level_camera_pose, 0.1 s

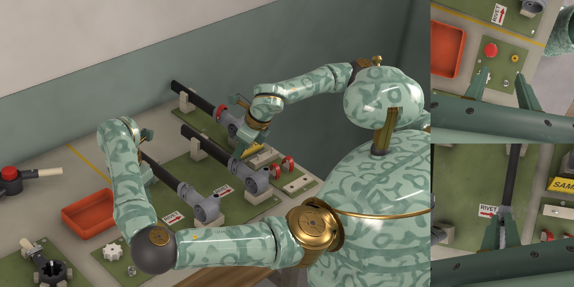R 119 1139 1538, -30 94 15, 45 0 89, 9. L -125 1074 1259, 18 97 19, 73 0 -68, 45. Base. Camera 1249, 3 59 81, 100 -5 0
R530785634470594515545500589009 L469768565518597519573500432045 B500500500

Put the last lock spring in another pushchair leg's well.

R530786635470594515545500589000
